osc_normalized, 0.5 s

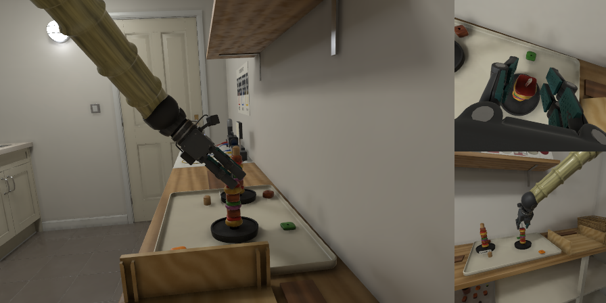R 825 -69 161, 70 -9 -71, -13 -99 0, 50. Camera 656 -751 343, 22 96 -17, 97 -24 -5

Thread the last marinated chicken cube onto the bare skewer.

[0.222, 0.030, 0.164, 0.003, 0.006, 0.057, 0.11]
